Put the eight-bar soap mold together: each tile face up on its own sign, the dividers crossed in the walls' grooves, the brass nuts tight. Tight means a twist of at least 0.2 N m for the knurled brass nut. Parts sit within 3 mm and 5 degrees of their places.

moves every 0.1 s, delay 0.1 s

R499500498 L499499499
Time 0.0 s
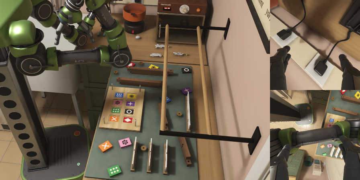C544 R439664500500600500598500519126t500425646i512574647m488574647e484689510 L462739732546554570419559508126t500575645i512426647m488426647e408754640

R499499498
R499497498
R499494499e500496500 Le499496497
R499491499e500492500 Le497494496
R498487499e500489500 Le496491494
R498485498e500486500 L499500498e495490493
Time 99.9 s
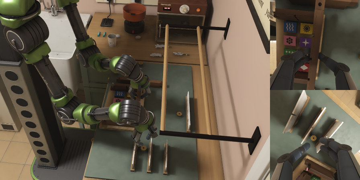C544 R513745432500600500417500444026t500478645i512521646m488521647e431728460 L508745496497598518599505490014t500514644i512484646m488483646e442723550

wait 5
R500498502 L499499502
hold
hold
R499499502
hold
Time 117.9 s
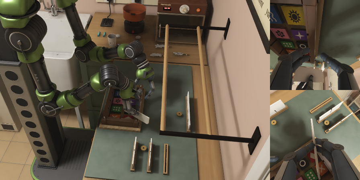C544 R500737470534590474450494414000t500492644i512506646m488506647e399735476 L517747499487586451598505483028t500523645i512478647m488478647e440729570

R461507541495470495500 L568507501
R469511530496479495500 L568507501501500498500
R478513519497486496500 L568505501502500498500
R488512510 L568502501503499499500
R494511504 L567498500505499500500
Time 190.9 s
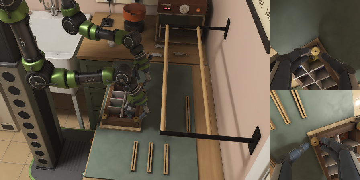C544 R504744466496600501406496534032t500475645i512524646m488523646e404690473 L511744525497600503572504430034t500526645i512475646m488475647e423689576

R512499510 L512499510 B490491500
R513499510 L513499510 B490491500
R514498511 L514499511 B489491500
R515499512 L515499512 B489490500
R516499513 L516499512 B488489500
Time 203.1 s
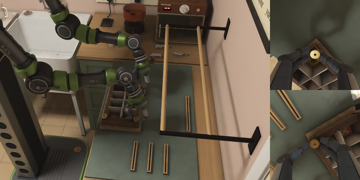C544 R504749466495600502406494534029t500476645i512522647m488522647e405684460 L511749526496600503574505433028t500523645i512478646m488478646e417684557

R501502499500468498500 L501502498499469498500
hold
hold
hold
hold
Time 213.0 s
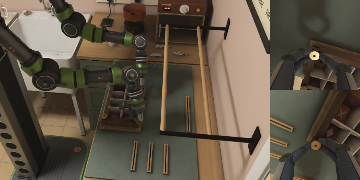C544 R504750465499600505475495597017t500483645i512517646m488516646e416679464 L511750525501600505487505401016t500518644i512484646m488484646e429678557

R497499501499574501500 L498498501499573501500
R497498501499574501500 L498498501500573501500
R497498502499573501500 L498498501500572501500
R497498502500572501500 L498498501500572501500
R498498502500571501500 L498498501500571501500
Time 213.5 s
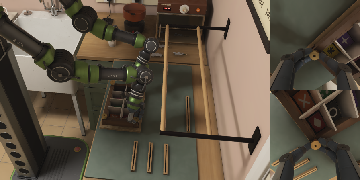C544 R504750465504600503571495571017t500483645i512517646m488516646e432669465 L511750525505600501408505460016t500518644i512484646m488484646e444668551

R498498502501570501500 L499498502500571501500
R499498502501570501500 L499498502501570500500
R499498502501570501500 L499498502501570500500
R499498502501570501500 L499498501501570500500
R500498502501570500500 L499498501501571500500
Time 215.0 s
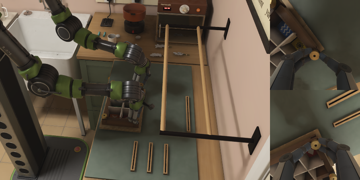C544 R504750466496600496440494420017t500483645i512517646m488516646e410682455 L511750526495600498586505550016t500518644i512484646m488484646e419682551

R499498499500557498500t500512496i500492497 L499498499500556499500
R499498499500549498500 L499498500499548499500
R499498500500539498500 L499498500499538498500
R499498500500526498500 L499498500499525499500
R499498500500514499500 L499498500500514499500
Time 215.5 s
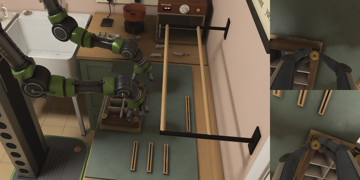C544 R504750466496600499404495473017t500483645i512517646m488516646e403685457 L511750525496600500599504488016t500518644i512484646m488484646e414684555

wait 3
Rt500511496i500493497m500494498
Rt500508497i500495498m500497499
hold
Rm500496499 L498497501
hold
Li500508498m500508497
hold
hold
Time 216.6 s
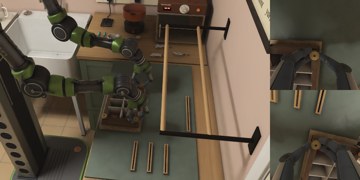C544 R505750466496600499403496478017t500483645i512518646m488517646e403685458 L511750526496600501598504483016t500518644i512484646m488484646e414685556

Rt500505498i500496498m500497499 L498497501500499500500t500493498i500505498m500505498
R498498500500497500500t500501500i500499500m500499500 L498497501500497500500t500498500i500501500m500501500
R498498500500485500500t500499500i500501500m500501500 L498497501500484500500t500501500i500499500m500499500
R498497501500469500500t500498500i500502500m500503500 L498497501500469500500t500502500i500497500m500497500
R498495501500450500500t500497500i500503500m500504500 L498495501500450500500t500502499i500497499
R498494501500436500500i500503500 L499494501500436500500i500497500m500498500
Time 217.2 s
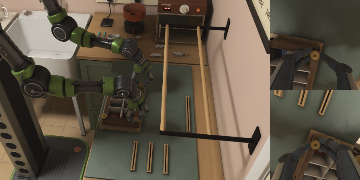C544 R504750466495600498413495452023t500479645i512520646m488519646e405684457 L511749526495600499599505512023t500522645i512482646m488482646e415684554

R499495500501427499500i500501500 L500494500500427500500
R500496501501423499500t500500499 L500496500501424499500
R500497501501422499500 L500497500501423499500
R500498501501422500500t500499500 L499498501501422499500i500498500m500498500
R499498501501423500500i500501500 L499498501501422500500t500501501
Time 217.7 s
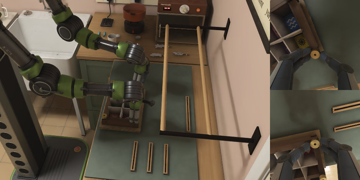C544 R504749466500600495500495400026t500478645i512521646m488521646e418678454 L511748526498600495538505592024t500522644i512480647m488480646e427678547

R498498501501423501500m500501500 L498498502501422501500i500498500m500498500
R497498501501423501500t500499500 L498498502501423501500t500501501
R497498501500422501500 L498498502501423501500i500499500m500499500
R497499501500422501500 L498499501501423501500
R498500501500423501500 L497499501500423501500
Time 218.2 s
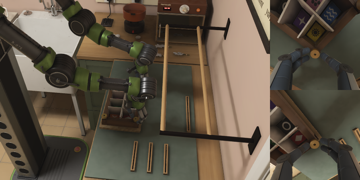C544 R504749466505600498589495454028t500477645i512522646m488522646e433668457 L511748525503600496435505576028t500523645i512478647m488478646e442667544

R498500501500423501500 L497498501500422501500
R498499501500423501500 L497498501500422501500
R497497500499422501500 L498497501500422501500
R497496500499422501500 L498498501500422501500
R498496499499422500500 L498498500499423501500
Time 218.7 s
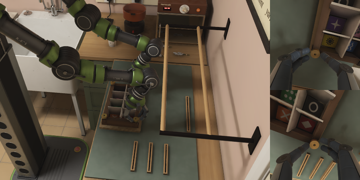C544 R504749466504600503581495558028t500477645i512522646m488522646e433667464 L511748526505600502403505476028t500523645i512478647m488478646e445667550

R498497499499423500500 L497498499499423500500
R498498499499423500500 L498498499499422500500
R498498499498423500500 L498499499499422500500
R498499499498422500500 L498499499499422500500
R499499499499422499500 L498499499499423500500
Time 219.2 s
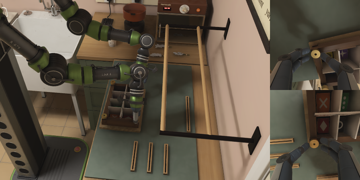C544 R504748466499600505485495599028t500477645i512522646m488522646e418678465 L511748526501600505477505403028t500523645i512478647m488478646e430678557

R499499499499422499500 L499499499499423499500
R499499499500423499500 L499499500499423499500
R500502499500426499500 L499502500499426499500
R500504499500430498500 L500504499499430498500
R501505499500447497500 L501505499499447498500
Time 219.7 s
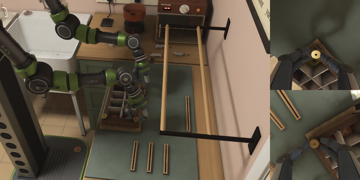C544 R504749466494600502406494534028t500477645i512522646m488522646e405684460 L511749526496600504574506433028t500523645i512478647m488478646e417684557

R501502499500469497500 L501503499499469498500
hold
hold
R499499500500499500500
hold
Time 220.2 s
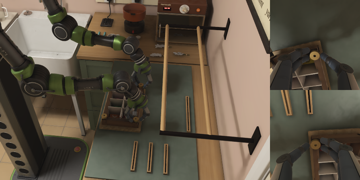C544 R505750466496600500400496507028t500477645i512522646m488522646e403685459 L511750526497600502590504456028t500523645i512478647m488478646e415685557

hold
hold
hold
L499500499500499500500
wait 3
Rt500501500m500499500 L498499500500501500500t500498500i500502500m500501500
R499500500500501500500t500504500i500496500m500496500 L499500500500502500500t500495500i500505500m500504500
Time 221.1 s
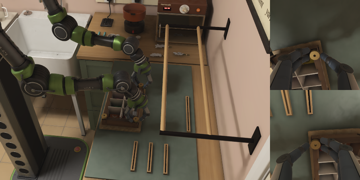C544 R504750466496600500400496507028t500477645i512522646m488522646e403685459 L511750525496600502590504457028t500523645i512478647m488478646e415685557

R499500500500506500500 L499500500500506500500
R498500500500513500500t500504500m500496500 L499500500500513500500t500496500i500505500m500504500
R498500500500526500500t500504500i500496500m500496500 L499500500500526500500t500499500i500501500m500499500
R498500500500538500500t500502500i500499500m500499500 L498499500500538500500t500495498i500503499m500502499
R498500500500549500500t500507497i500496498m500496498 L498499500500548500500t500490496i500506497m500506498
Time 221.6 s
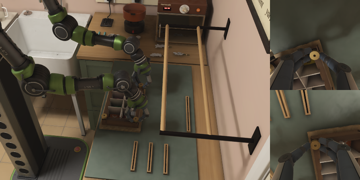C544 R504750466496600502403496525020t500481646i512518646m488517646e404684460 L511750525497600503580504440020t500519646i512483647m488482646e416684557

R498499500499556500500t500512495i500493497m500493497 L498499500500555500500t500491497m500505499
R498499500499562500500m500493497 L498499500500561500500t500490496m500505498
R498498500499566500500t500512496i500493499m500493498 L497499500499566500500t500489496i500506498m500505498
R498498500499570500500i500493498 L497499500499570500500t500489496i500507498m500507498
R498498500499572500500 L497498500499572500500
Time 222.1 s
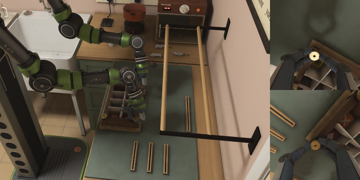C544 R504751466498600504453495588017t500482645i512516646m488516645e414680464 L511751525500600505511505401017t500518645i512484646m488483645e426680557

R498498500499573500500 L497498501499573501500
R497498501500573501500 L498498501500573501500
R497498501500573501500 L498498501500573501500
R497498501500572501500 L498498501500572501500
R497498501500571501500 L498498502500572501500
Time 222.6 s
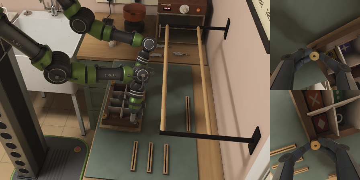C544 R504751465503600504551495586017t500482645i512516646m488516646e430670465 L511751525504600503421505439016t500518645i512485646m488483646e442669552

R498498501500571501500 L498498502500571501500
R498498502501570501500 L499498502501571501500
R498498502501570501500 L499498502501570500500
R498498502501570501500 L499498502501570500500
R499498501501570501500t500510496i500494498 L500498501501571500500
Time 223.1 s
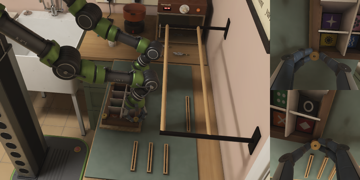C544 R504751466505600500600495503017t500482645i512516646m488516646e437664460 L511751525504600498406504534016t500518645i512485646m488483646e447663545

R499498501501570501500t500511496i500493498 L500498501501571500500
R499498501501570500500 L500498501501572499500i500505498m500507497
R499498501500571500500 L500498501501572499500
R500498501500573500500 L501498500501573499500
R500498501501574500500t500509497i500495498m500494498 L501498500501574499500
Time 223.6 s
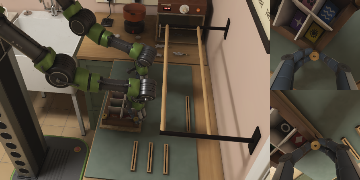C544 R504751466502600496557495418017t500482645i512516646m488516646e427673455 L511751526500600495478505597016t500518645i512485645m488483646e436672544

R500498501501574499500t500508497m500495498 L501498500500574498500
R500498500501573499500t500509497m500494498 L500498499500574498500
R500498500501571499500t500507498i500496499m500495499 L500498498500572498500
R500498500501568499500 L500498498500569498500
R499498500501564499500 L500498498500565498500
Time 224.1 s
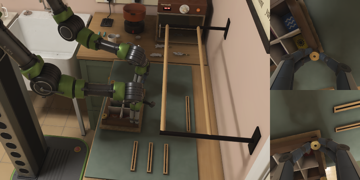C544 R504750466497600495459495409017t500482645i512516646m488516646e411682455 L511751526495600497572506569016t500518645i512486645m488484645e421681550

R499498499500560499500m500495498 L499498498499560498500
R499498499500555499500t500509497i500494498m500494498 L499498498499555498500
R499498499500545499500 L499498498499546498500
R499498500500535498500t500510497i500494498m500493498 L499498498499535498500i500504499
R499498500500522499500t500509497i500495498m500494498 L499498498499522498500
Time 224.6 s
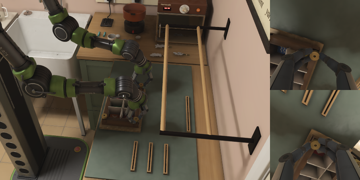C544 R504750466495600499407495465017t500482645i512516646m488516646e404685457 L511751526494600501600506498016t500518645i512486645m488484645e415684555

Rt500510497i500494498m500493498
Rt500508497i500495498m500494498
hold
hold
Ri500494498
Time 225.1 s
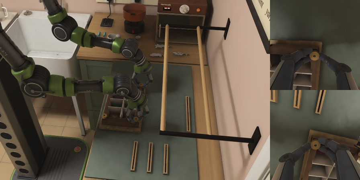C544 R504750466496600499402496478017t500482645i512516646m488516646e403685458 L511751526496600502599505483016t500518645i512485646m488484645e415684555

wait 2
R498498499
R497497499
hold
Rt500509497
Rt500511496i500494498m500493497
R498498500t500512496i500493498m500492497
Rt500513495i500492497
Rt500508497i500495498m500495498 Lt500493497i500503499m500505498
Rt500502500i500499500m500499500 L498498499t500498500i500501500m500501500
R498497500500496500500t500499500i500501500m500501500 L498498499499497500500t500501500i500499500m500499500
R498497500500488500500t500497500i500502500m500502500 L498497499499488500500t500502500i500498500m500498500
R498497500500476500500t500497500i500504500m500504500 L498497499500476500500t500503500i500497500m500497500
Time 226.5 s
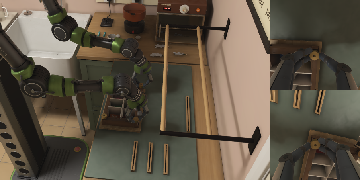C544 R504750466496600499403496476020t500480646i512517646m488517646e403685458 L511750526496600501599504485019t500520645i512484646m488482646e414684555

R498495500500459500500 L499495499500458500500
R499494500500443500500t500498500i500502500 L499493500500444500500i500498500m500499500
R499495501501432500500 L500494501500433499500t500500499
R500497501501426499500 L500496501501427499500t500499499
R500497501501424499500m500501500 L500497501501423499500
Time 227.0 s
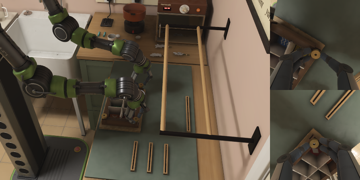C544 R503749466496600496440494421027t500477646i512520646m488520647e410682455 L511749525495600497586505550025t500523645i512481646m488480646e420682551

R500498501501423499500i500501500m500502500 L500498501501422499500
R499498501501422500500 L499498501501422500500
R498498501501422501500i500502500 L499498501501423500500
R498498501501422501500 L498498502501423501500
R498498501501423501500 L498498502501423501500
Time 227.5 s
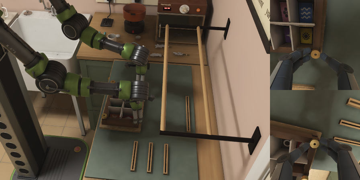C544 R504749466503600495543495410028t500477646i512522646m488522647e427673455 L511749525501600495494505600024t500522645i512481646m488480646e435672544

R497500501500423501500 L497498502501422501500
R497501501500423501500 L497498501501422501500
R497501501500423501500 L497498501500422501500
R497499500500423501500 L498498501500423501500
R497497500499422501500 L498498501500423501500i500498500m500499500
